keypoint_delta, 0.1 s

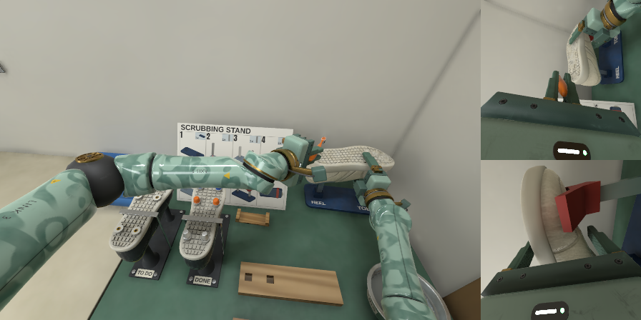R 409 453 514, 11 0 99, 2 100 0, 98. L 196 315 415, 77 23 59, -13 97 -21, 10. Base. Head 8 39. Camera 1428, 0 63 78, 100 0 0

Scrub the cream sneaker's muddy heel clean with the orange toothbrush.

R505500505472502501472502501 L500500500501491502499510498 B500500500
